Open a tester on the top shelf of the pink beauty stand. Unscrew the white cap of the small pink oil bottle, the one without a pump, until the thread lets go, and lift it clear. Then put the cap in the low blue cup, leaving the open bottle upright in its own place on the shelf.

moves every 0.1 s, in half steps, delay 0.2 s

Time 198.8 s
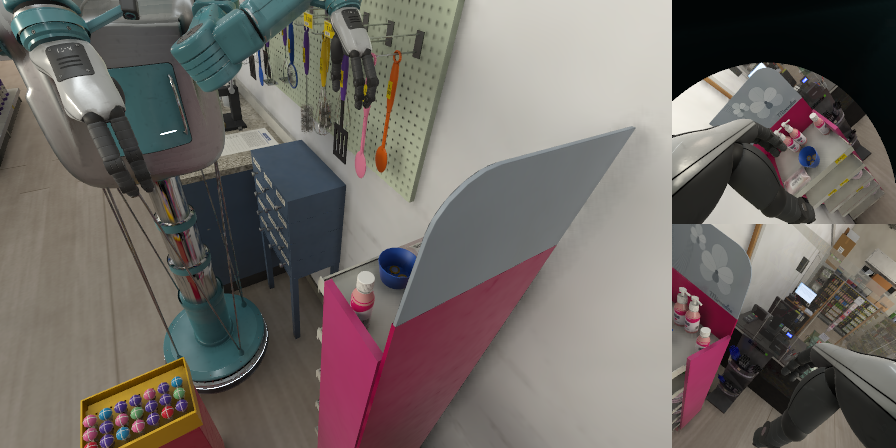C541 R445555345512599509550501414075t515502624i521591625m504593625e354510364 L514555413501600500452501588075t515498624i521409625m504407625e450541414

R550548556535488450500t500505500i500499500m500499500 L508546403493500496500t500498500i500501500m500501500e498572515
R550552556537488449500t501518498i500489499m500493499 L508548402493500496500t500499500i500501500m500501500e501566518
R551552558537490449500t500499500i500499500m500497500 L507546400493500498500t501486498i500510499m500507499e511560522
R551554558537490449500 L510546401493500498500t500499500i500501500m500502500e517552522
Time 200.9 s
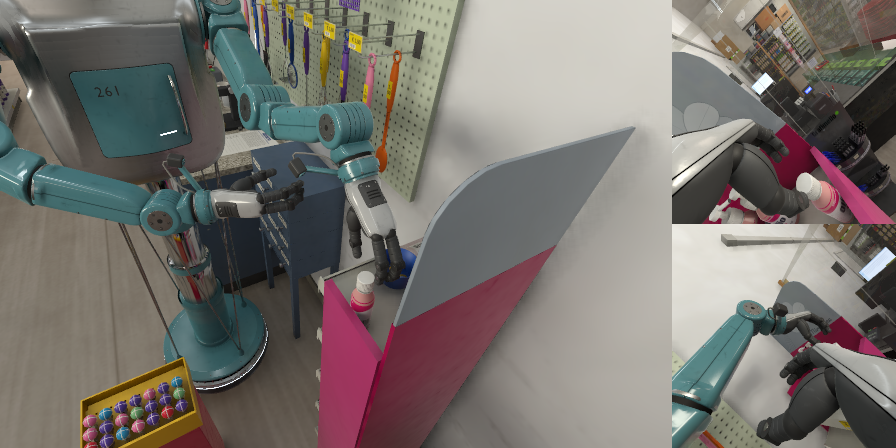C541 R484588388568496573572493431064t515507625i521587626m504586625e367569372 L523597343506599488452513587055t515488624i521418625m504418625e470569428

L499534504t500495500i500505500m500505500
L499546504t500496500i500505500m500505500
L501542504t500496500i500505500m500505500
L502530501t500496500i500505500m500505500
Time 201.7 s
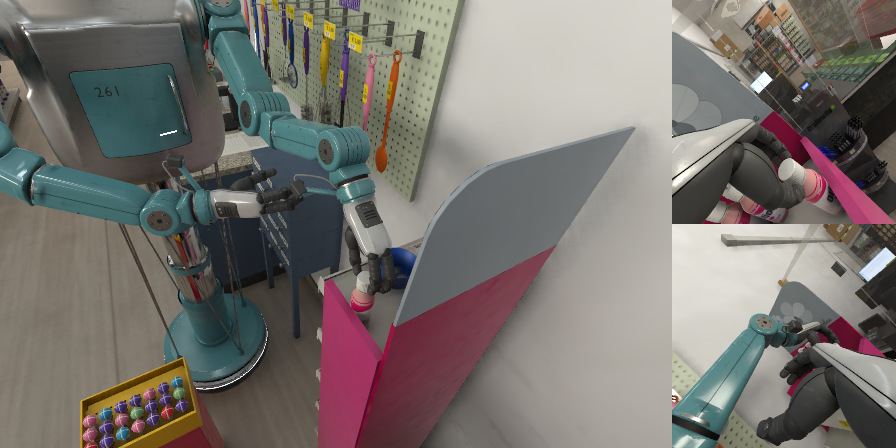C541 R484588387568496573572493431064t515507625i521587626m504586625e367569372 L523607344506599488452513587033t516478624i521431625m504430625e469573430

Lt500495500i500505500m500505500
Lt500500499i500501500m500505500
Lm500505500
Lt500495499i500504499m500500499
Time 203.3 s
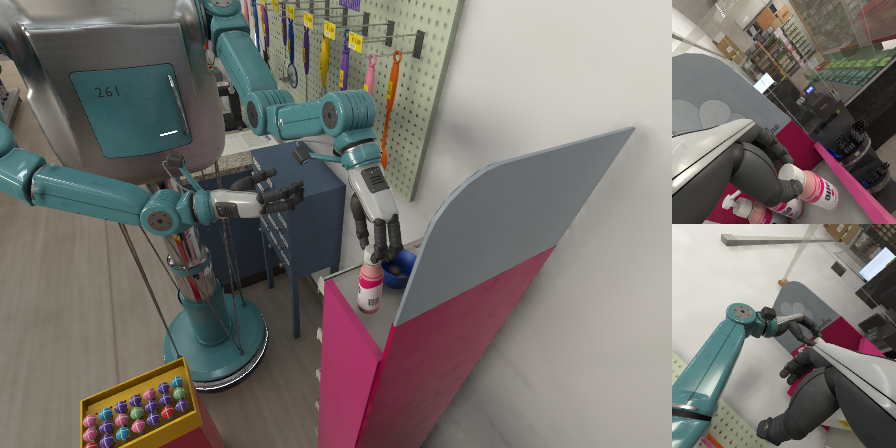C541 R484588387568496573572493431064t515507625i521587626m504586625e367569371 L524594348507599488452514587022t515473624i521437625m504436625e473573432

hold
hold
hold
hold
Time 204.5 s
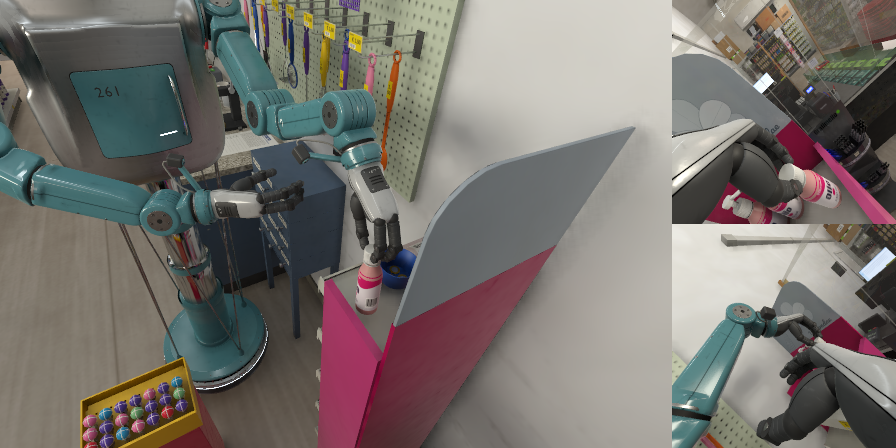C541 R484588387568496573572493431064t515507625i521587626m504586625e367569372 L524593348507599488452513587022t515473624i521437625m504436626e473573432

L457480565514504504500e530532545
L447468581513510502500e540532557
L443456588509516501500e531528553
L442448591507520502500
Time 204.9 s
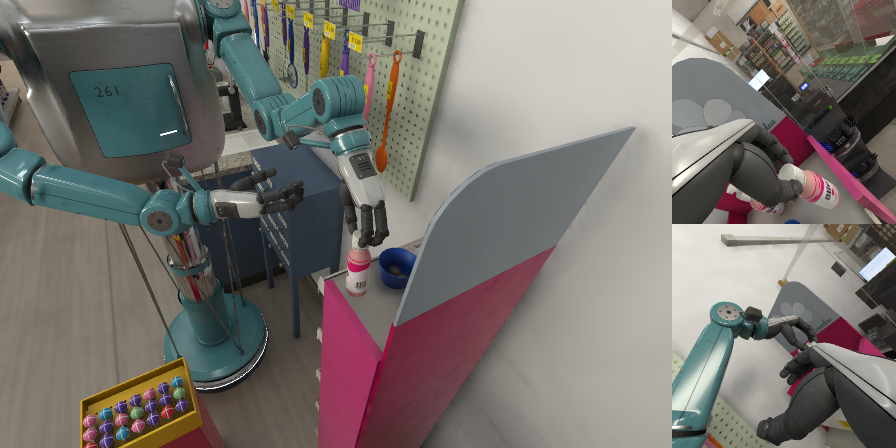C541 R484588387568496573573493431064t515507625i521587626m504586625e367569372 L517590359505600495454507589022t515473624i521437625m504436625e479580441

L442442591503524503500
L444438590502524501500
L447438587502524501500e533498532
R506500506 L452444582501522502500e551484543
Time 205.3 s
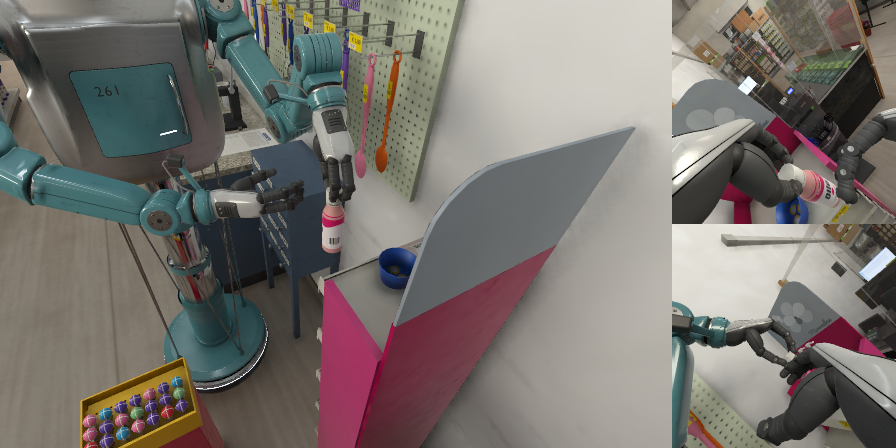C541 R484588387568496573573493431064t515507625i521587626m504586625e367569372 L505579378504600497468504595022t515473624i521437625m504436625e482584449

R517500516 L457450572501520502500e559472551
R531498532 L470464553502514501500e551470543
R543500545 L481478533502508501500e534476529
R552500555 L492488515
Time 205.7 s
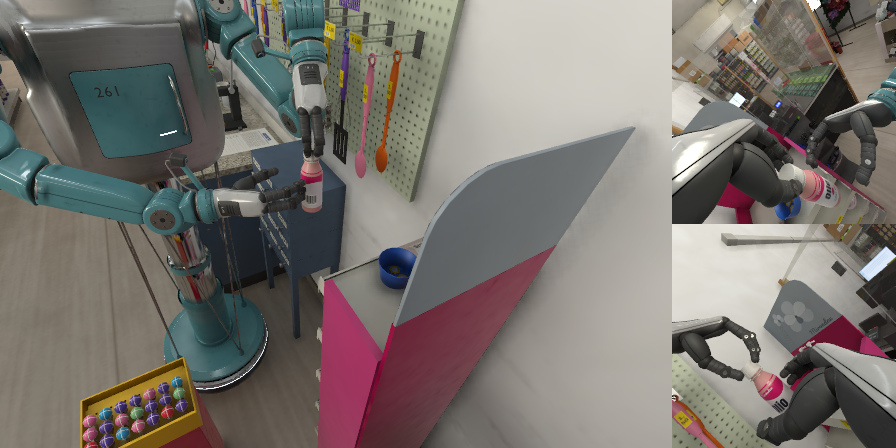C541 R485588389568496573573493432064t515507625i521587626m504586625e369570373 L495569393504600497481504598022t515473624i521437625m504436625e490582457

R555500558
R549500552 L500498500
R540500542
R528500531
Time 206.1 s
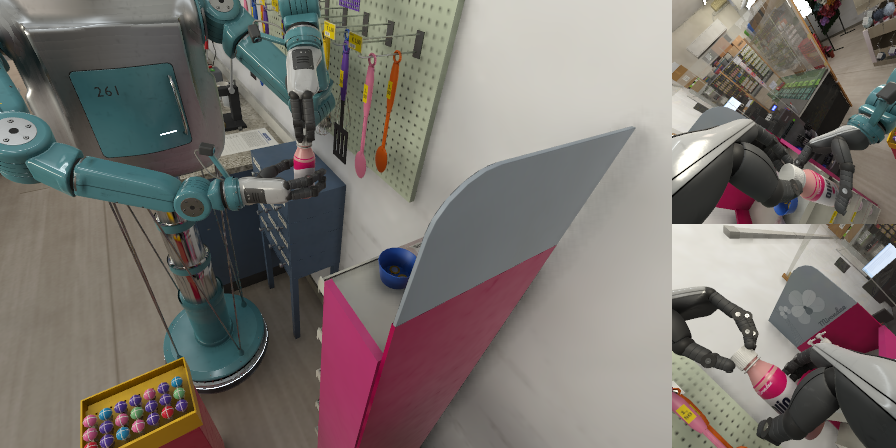C541 R497587401568495573573493432064t515507625i521587626m504586625e380572384 L493567397504600498484503599022t515473624i521437625m504436625e494579460

R519500521 Lt500485496i500507498m501507497
hold
R503500503
hold
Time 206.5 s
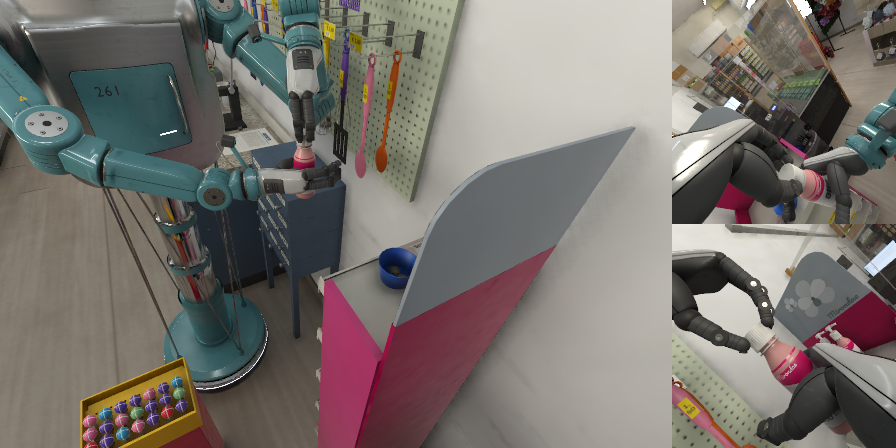C541 R503587407568495573573493432064t515507625i521587626m504586625e385572389 L493567397504600498484503599022t515473624i521437625m504436625e494579460

hold
hold
Rt513507500i500490500m500490500
Rt518522500i501486501m499488502
Rt516527498i501480498m500481495
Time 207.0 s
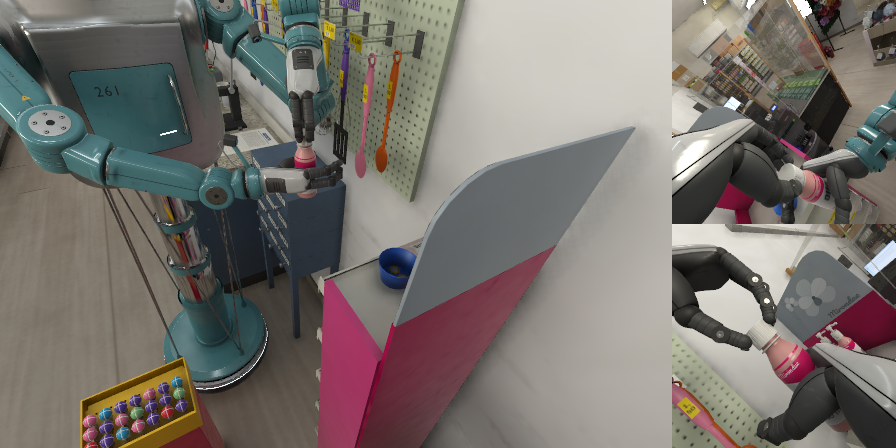C541 R503587407568496573572493431064t515507625i521587626m504586625e385572389 L493567397504600498484503599022t515473624i521437625m504436625e494579460

Rt513527495i501480496m501481494
Rt508525494i500481495m501482493
Rt504517495i499482493m501483491
Rt501513496i498483491m500484490
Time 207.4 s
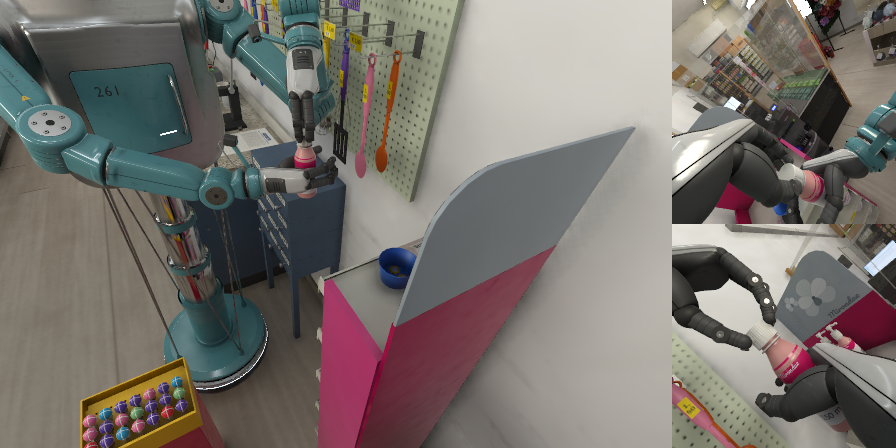C541 R503587407568496573572493431017t535533623i522565624m504566622e385572389 L493567397504600498484503599022t515473624i521437625m504436625e494579460

Rt499513495i498483490m500485489
Rt498514494i498485489m501487488
Rt498514494i498486488m501488487
Ri497486488m500489486
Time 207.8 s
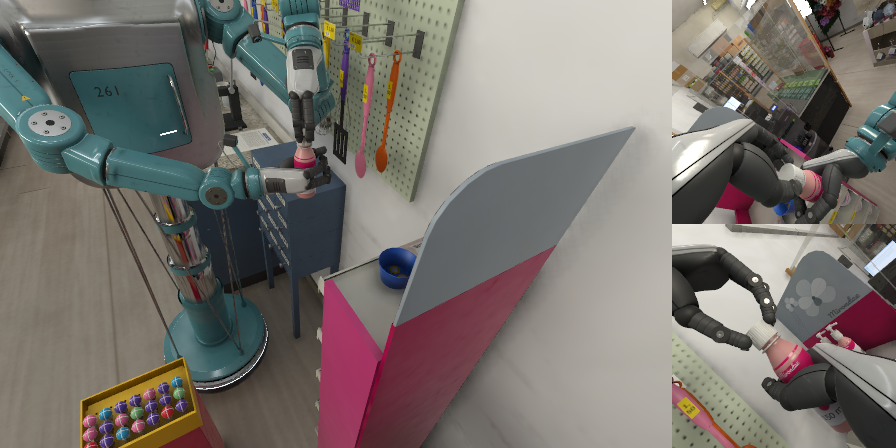C541 R503587407568496573572493431000t539551618i520543614m505542608e385572389 L493567397504600498484503599022t515473624i521437625m504436625e494579460

Rt499509497i496488487m500493487
R498502501t499507499i496488487m500496490 L500500500
R493510496 L493508496e507500510
R483522493t501502499m500500493 L484518490e513498521
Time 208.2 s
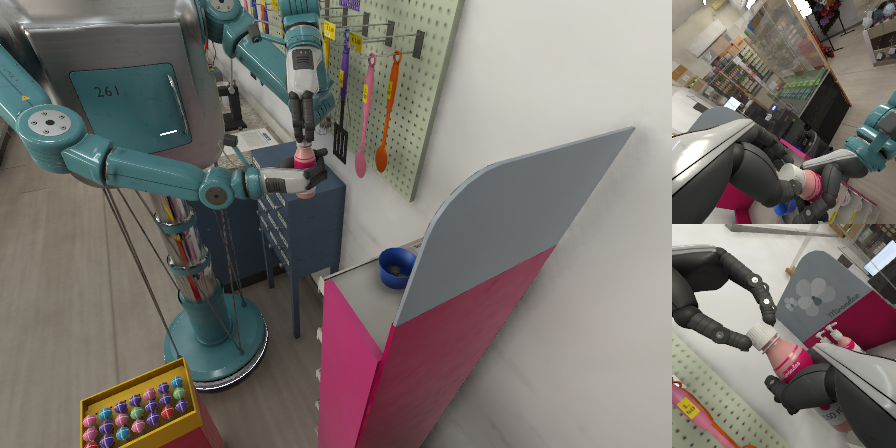C541 R503587407568496573573493431000t538552618i520538607m505530593e385571389 L493567397504600498484503599022t515473624i521437625m504436625e494579460

R466542485t500505498m500500493e470534492 L468538483e514500531
R451560477t500504498m500500493e460542491 L453556477e513500536
R439574472t500507497m500501493 L441570470e509504531
R434580470t500509497 L438576467e493518512
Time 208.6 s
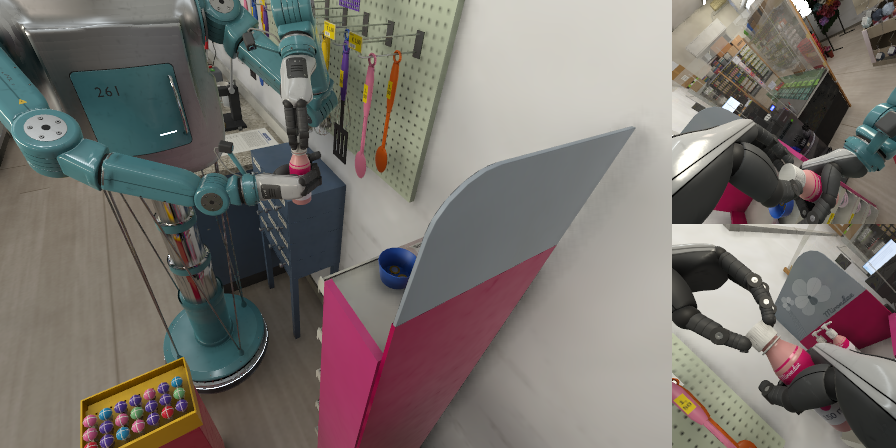C541 R498594405568496573573494432000t540543621i519535603m506530583e380577387 L488573395504600498485503599022t515474624i521438625m504436625e497579466

R434582470t500513495 L436578467
R436580469e464538505 L436578467
R439576472 L438574469
R444570475 L446566473
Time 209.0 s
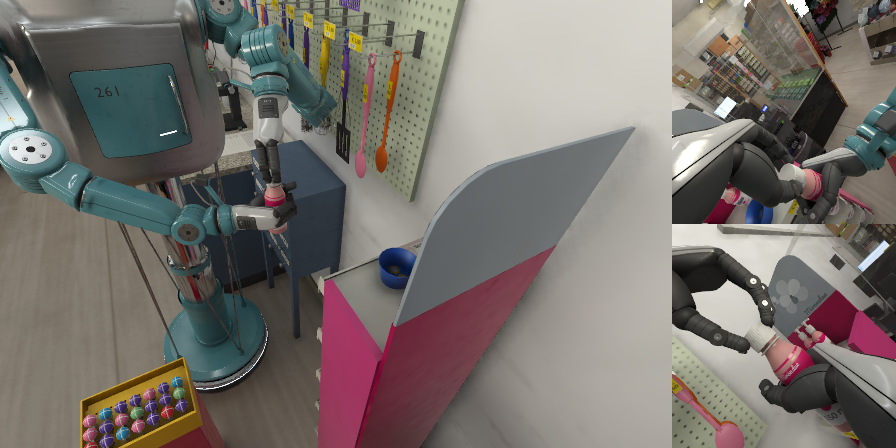C541 R486608399568496573573494432000t541545619i518534603m506530582e373582385 L476587389504600498484503599022t515474624i521438625m504436625e495582467

R459550483 L461546481
R476532489 L475528487
R489516497 L489512493
hold
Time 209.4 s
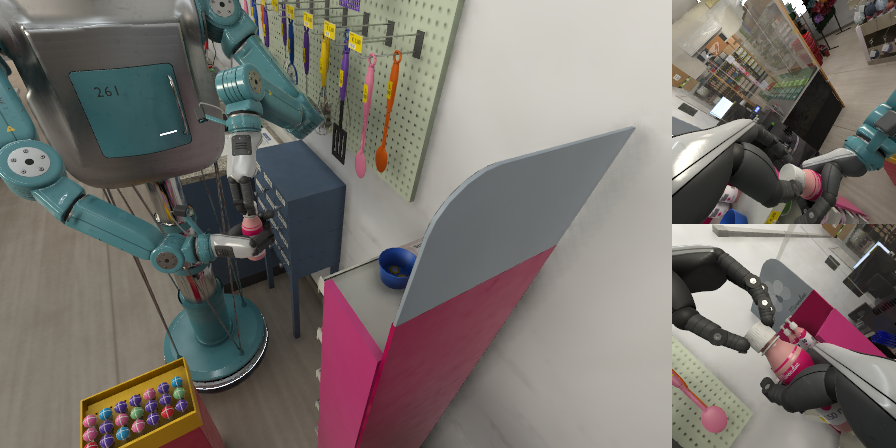C541 R474622393568495573573494432000t541547618i518534603m506530581e368588387 L465602383504600498484503599022t515474624i521438625m504436625e487590465

R501500502
L502496499
hold
Lt501485496i499505499m500507497
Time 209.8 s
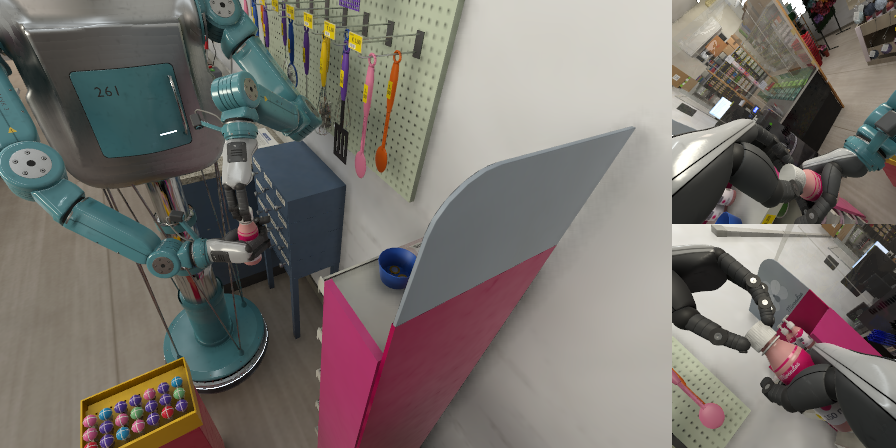C541 R473624393568496573573494432000t541547618i518534603m506530581e368588387 L464603383504600498484503599022t515474624i521438625m504436625e486591465

hold
hold
hold
hold
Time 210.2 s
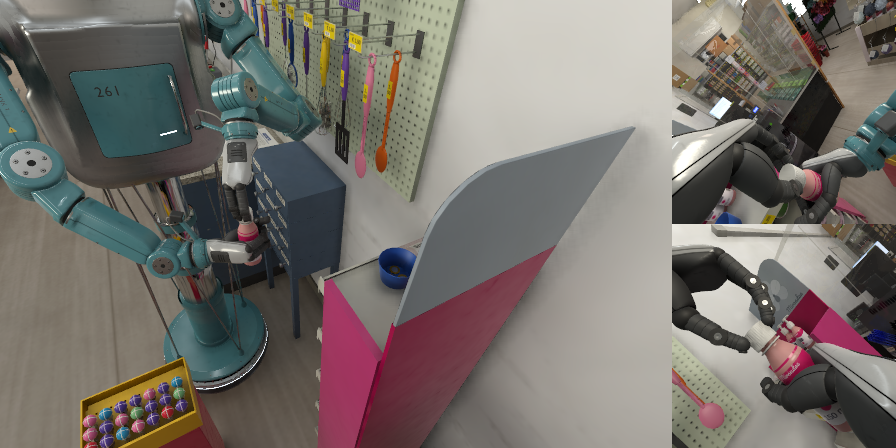C541 R473624393568496573573494432000t541547618i518534603m506530581e368588387 L464603383504600498484503599022t515474624i521438625m504437625e486591465

hold
hold
hold
hold
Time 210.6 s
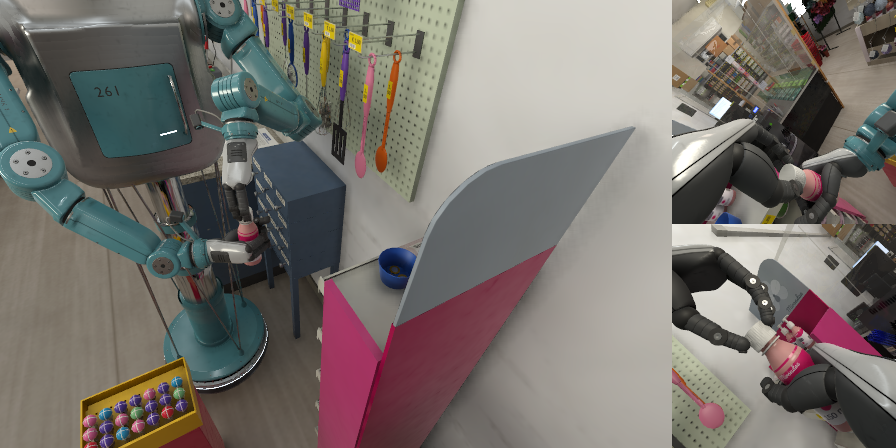C541 R473624393568496573573494432000t541547618i518534603m506530581e368588387 L464603383504600498485503599022t515474624i521438625m504437625e486591465

hold
hold
hold
hold
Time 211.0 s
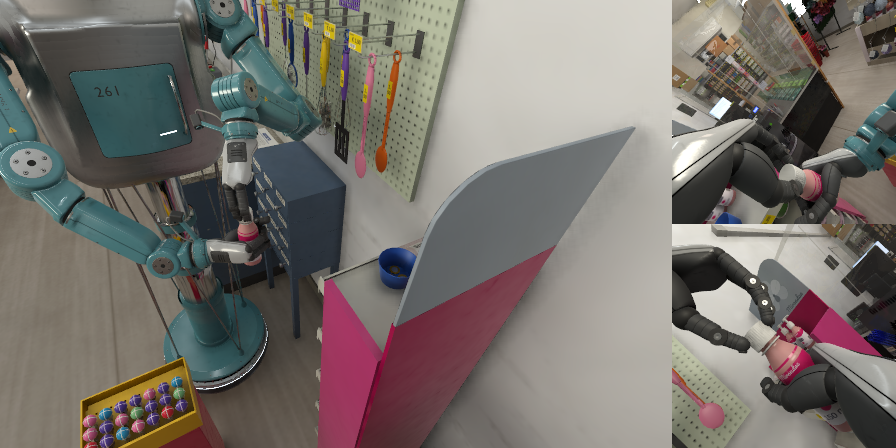C541 R473624393568496573573494432000t541547618i518534603m506530581e368588387 L464603383504600498485503599022t515474624i521438625m504437625e486591465

R497498497 L498496494t500488497i500504499m501505498
R492498488 L494494487t500496499i500501499m500502499
R485498477 L487498477501500502500t500501500i500499500m500499500
R479500467 L480504468501500504500t500501500i500498500m500498500
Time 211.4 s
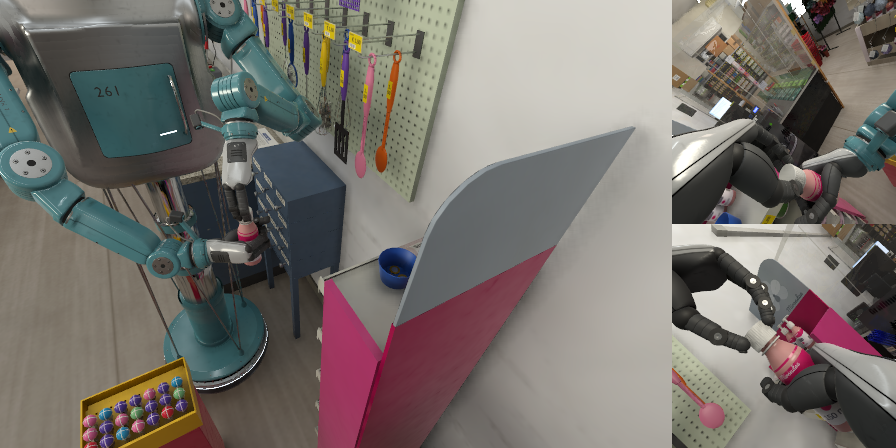C541 R473624392568496573573494432000t541547618i518534603m506530581e367588386 L463603382504600498485503599022t515475624i521438625m504437625e486591464

R473498460 L476508463501500504500t500501500i500497500m500497500
R470498455 L473510460501504504500t500501500i500497500m500497500
R470498455 L470508457503520503500t500504499i500493500m500494500
R469498453 L468504455502538501500t500509499i500489500m500490500
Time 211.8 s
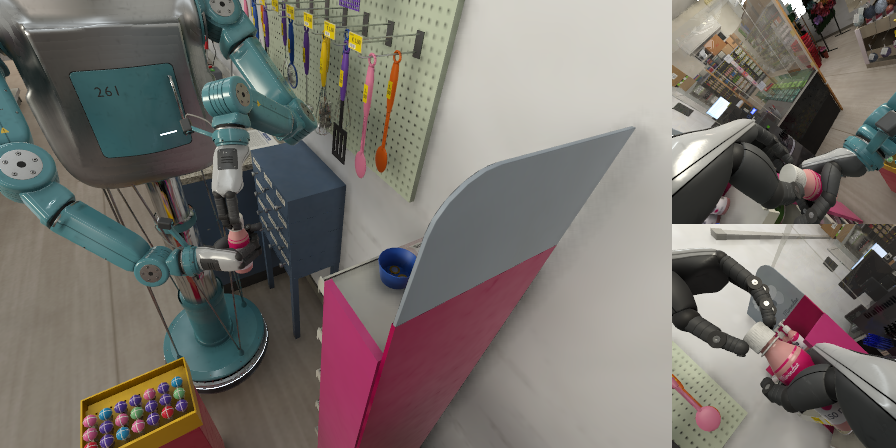C541 R469624386568496573573494432000t540547618i518534603m505530581e365587384 L459604376502600498484502599027t515477625i521436625m504435625e483591459

R472498456 L470500457502558499500t500506499
R476500461 L474500464500574500500t500502500
R482498474 L482500474500586500500
R488498483 L487500485501594502500
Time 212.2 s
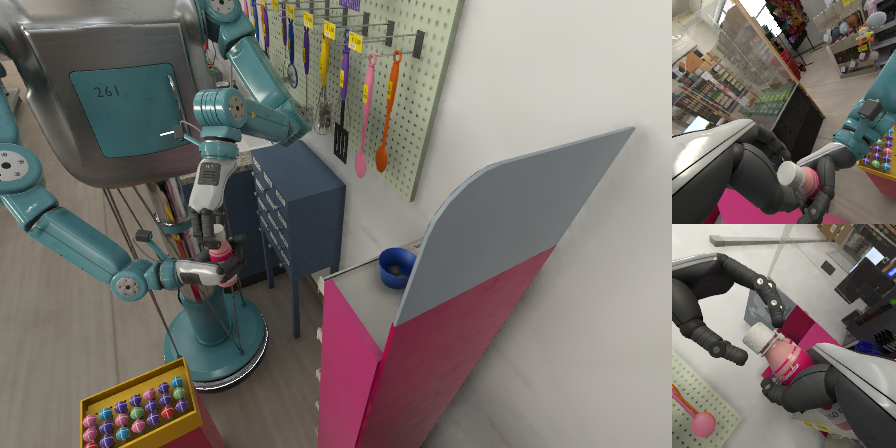C541 R461624375568495573572493431000t540547618i518534603m505530581e362586380 L452605366501600501517499598045t515484624i521425625m504424625e481585450

R495500491 L493498492499598502500
R499500496 L499500496498600501500
L500500500498600501500
L498498501500598500500
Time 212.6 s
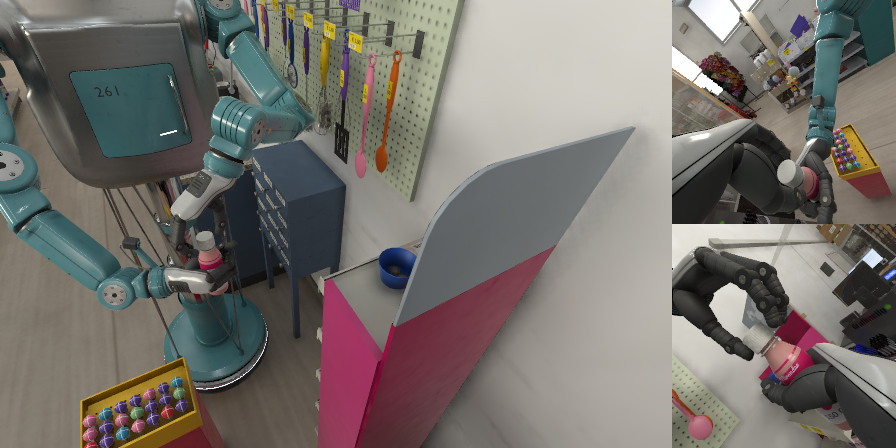C541 R459624372568495573573493431000t540547618i518534603m505530581e361585380 L450605363500600501576500565045t515483624i521424625m504424625e482577441

L498500501500588500500
L500500500500576500500
L500500500500560500500
L500500500499542498500
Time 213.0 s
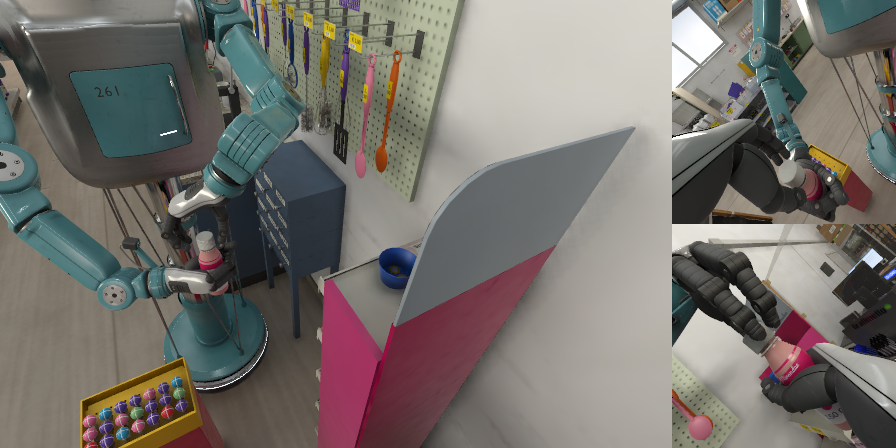C541 R459624372568495573572493431000t540547618i518534603m505530581e361585380 L450605363500600500600500504045t515483624i521424625m504424625e473565428

L502502499499522498500
hold
hold
L501500502500500500500
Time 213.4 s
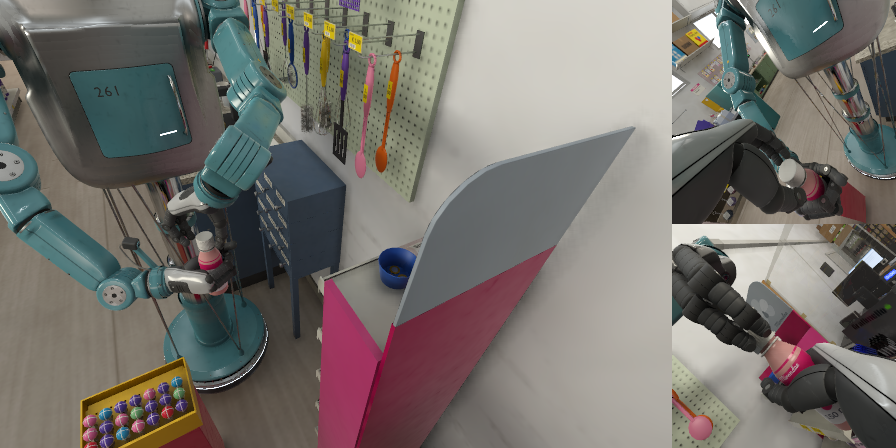C541 R459624372568495573572493431000t540547618i518534603m505530581e361585380 L450605363500600500597500477045t515483624i521424625m504424625e468559423

hold
Lt500497500i500502500m500502500
L501500502t500495500i500504500m500504500
L502502506t500495500m500504500
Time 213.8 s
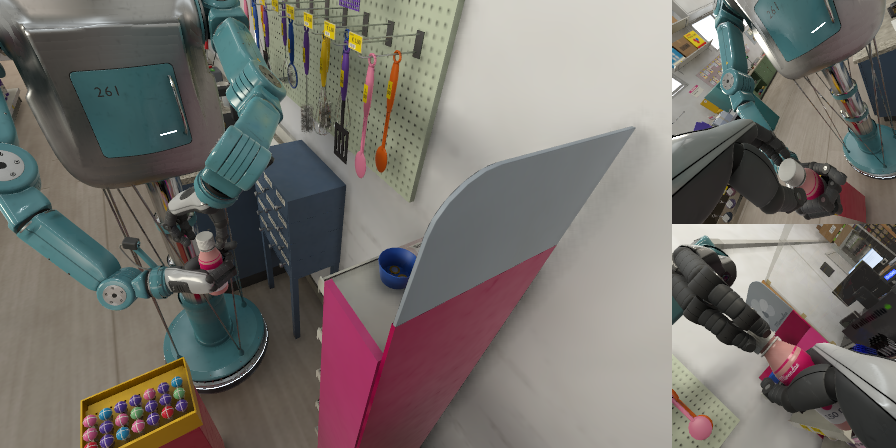C541 R459624372568495573572493431000t540547618i518534603m505530581e361585380 L450605363500600500597500477045t515483624i521424625m504424625e468559423

L502502506t500496500i500504500m500504500
Lt500496500i500504500m500504500
Lm500504500
Lt500497500i500503500m500504500
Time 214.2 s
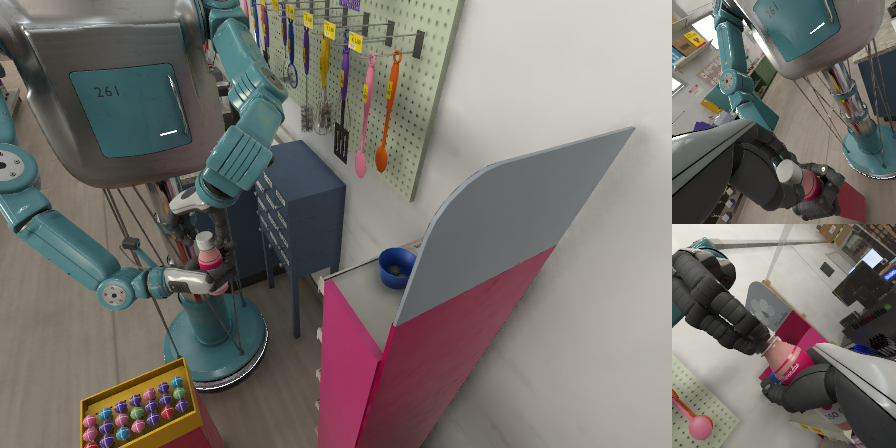C541 R459624372568495573572493431000t540547618i518534603m505530581e361585380 L450605364500600500597500477034t515478624i521429625m504429625e469560424

Lt500496500i500503500m500504500
Li500503500m500504500
Lt500501500i500503500m500504500
L500498500500498500500i500504500m500499500
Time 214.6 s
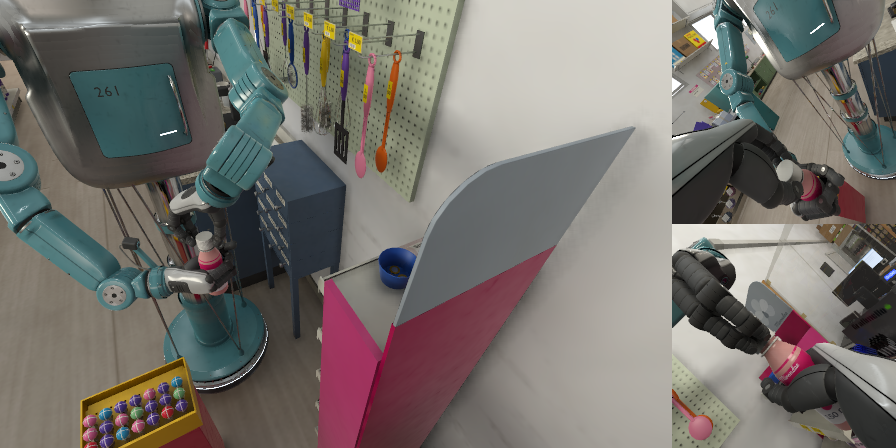C541 R459624372568495573572493431000t540547618i518534603m505530581e361585380 L450605364500600500597500477027t516475624i521432625m504433625e469560424

L500498500500490500500t500498500i500499500m500499500e518502511
L500500500500478500500t501484496i500507498m500504498
L500500500500466500500t502473491i499515495m500509497
L500500500500456500500t502478493i499514495
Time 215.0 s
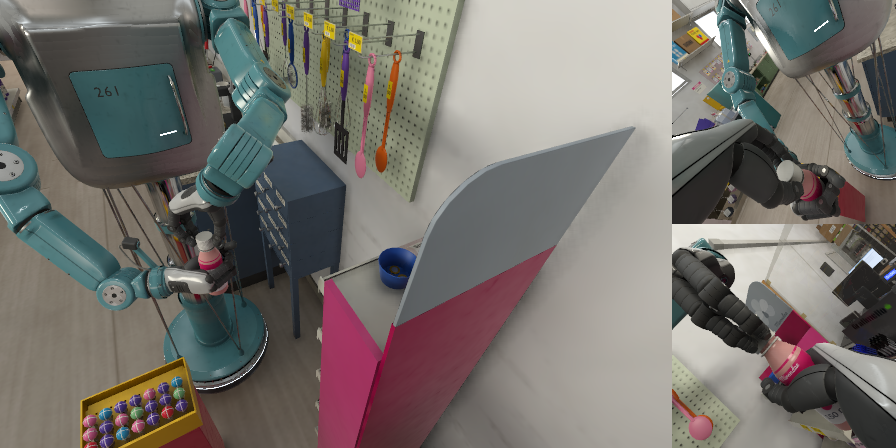C541 R459624372568495573573493431000t540547618i518534603m505530581e361585380 L450605364500600500599500485024t515473624i521434625m504435625e472561426

L500500500500448500500t504476492i499516495m501509497
L500498500500438500500t506472490i499517494m501511496
L502498499500426500500t509468487i499519493m501512495
L502500499498416501500t512465485i498520492m500514494
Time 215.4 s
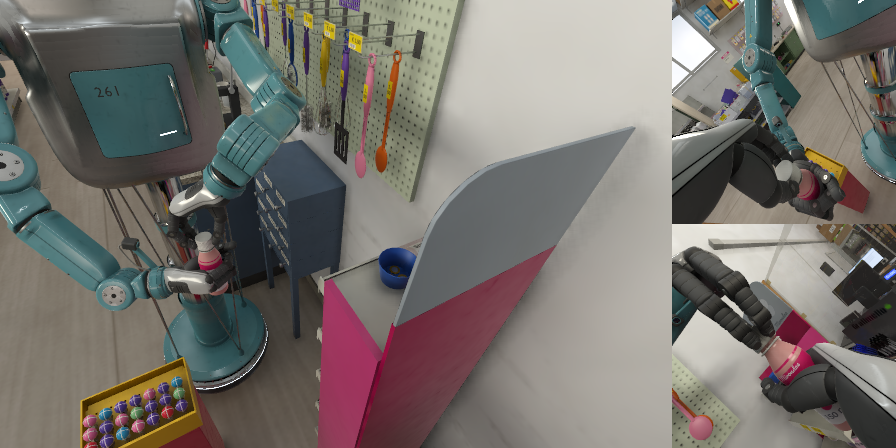C541 R459624372568495573573493432000t540547618i518534603m505530581e361585380 L450605364500600501598499522021t509472623i522437624m505435625e480569434

L502500499498404501500t515465485i497518492m500515494
L504498499500396500500t518465485
L506498498500390500500t521465485i498515494m500517493
L506500498500388500500
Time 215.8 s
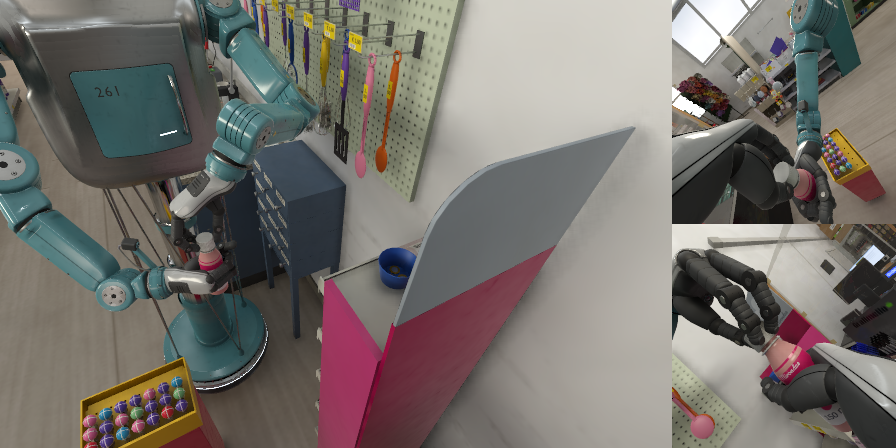C541 R459623372567495574574494433000t541547618i519535603m506530581e362585380 L449605364500600501564500577018t502470622i521441623m505433625e486577446

L504500499500388500500
L500500500500390500500t508465484i498520491m500513495
L500500500502390499500t503466485m500512495
L498500501502394499500e442506453
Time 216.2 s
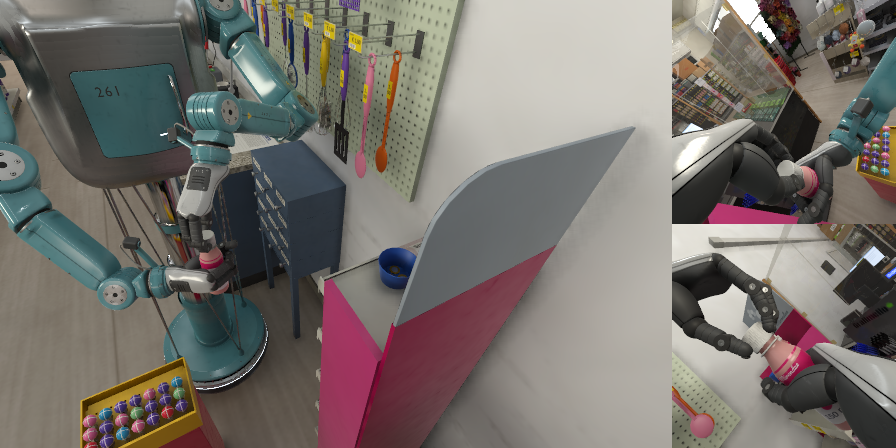C541 R459624373568495573573493432000t540547618i518535603m505530581e361585379 L450605364499600500490500599019t522470624i521436625m504437624e482583447

L498500501502404499500t499467485i501522491m501510495e461478447
L499500502502416499500e479456446
L501500502504434499500t497467485e488452453
L501500502504454499500e489462464
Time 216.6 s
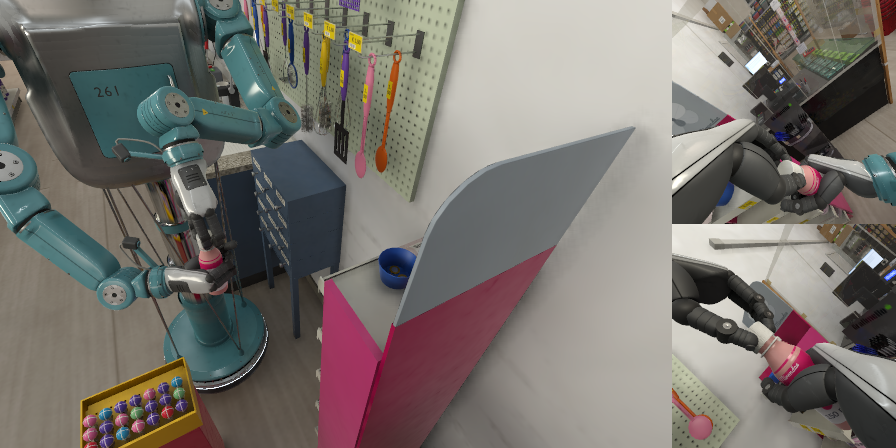C541 R459624372569496573572493431000t540547618i518535603m505530581e361585380 L450605364499600499428500569018t523470624i521436624m503438624e473580438

L501498502502474499500
hold
Lt499468485m502512494
hold
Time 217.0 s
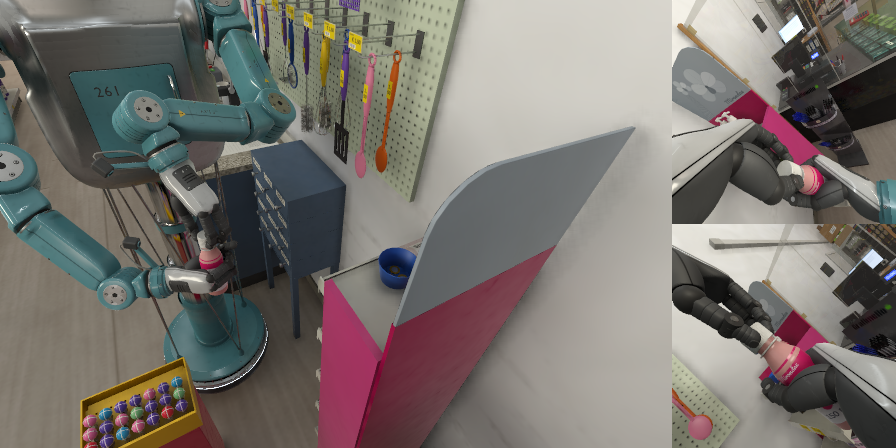C541 R459624372569496573572493431000t540547618i518535603m505530581e361585380 L450604364500600500414500551018t520469624i522436624m503436625e472576433

Lt498475490i498517494m501509496
Lt499491498i499506499m500503499e506492498
L500496500t500501500i500499500m499500500
L502494501i501499500m500499500e511484497
L502494501500504500500t500501499i501499499m500499499e516480499
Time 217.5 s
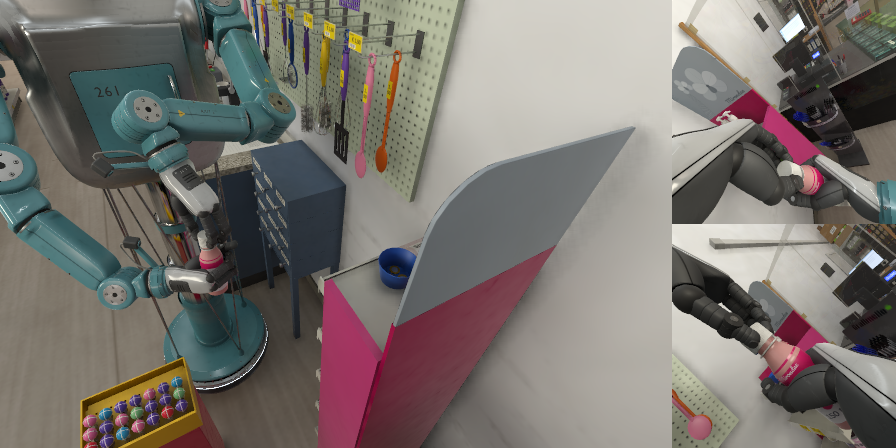C541 R459624372569496573572493431000t540547618i518535603m505530581e361585379 L450604364500600500414500551021t519471624i521435625m503435625e472575433

L502494501500520500500t500501499i500499499m500498499e533474507
L501496502500542500500t499506500i500495500m500495500
L501500502502562501500t497512500i499487501m500490501e554484532
L501500502501578502500t496511500i499490501m501491501
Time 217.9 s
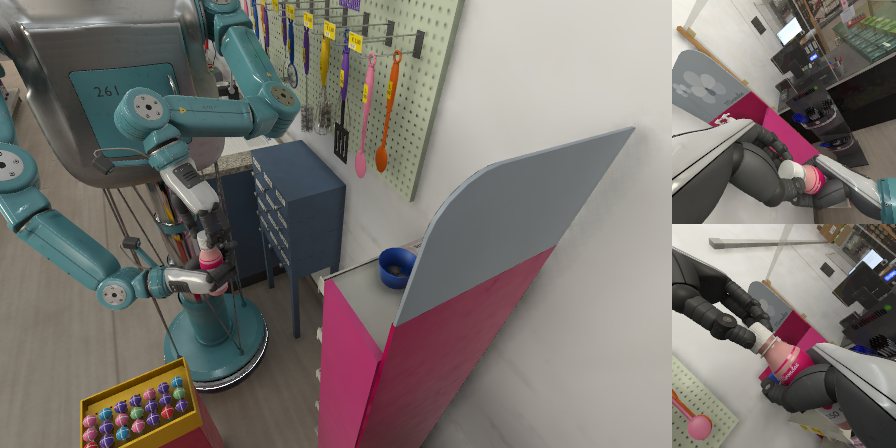C541 R459624372569496573572493431000t540547618i518535603m505530581e361585379 L451603364500600500420501560026t520474624i522433624m503433624e479570434

L499500502500592500500t496505500i499495500
L499500502500600500500i500501500
L498500501501604502500
L500500500501604502500t500499500
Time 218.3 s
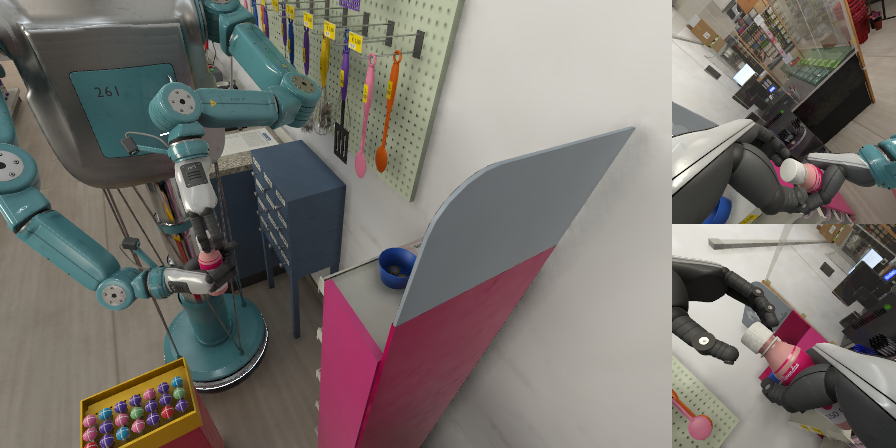C541 R459624372568495573572493431000t540547618i518535603m505530581e361585380 L450603364501600501467500595046t516484624i521422625m504424625e491567444

L500500500499602502500
L500498500499600502500
L502498499498600501500
L502498499498600501500
